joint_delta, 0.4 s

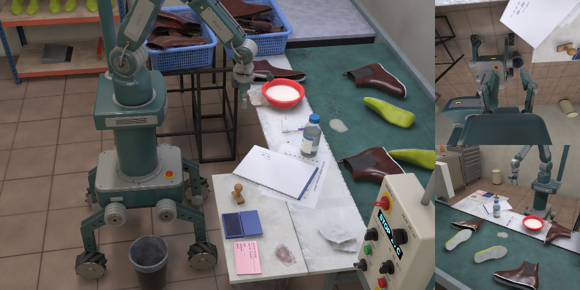R joints 23 20 116 0 44 -24, 418 -172 903, -1 0 -100, 2 -100 0, 44. Base. Camera 186 -1535 1894, 8 75 -66, 99 -10 0

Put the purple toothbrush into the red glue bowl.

R431633380501481550500 B500500500
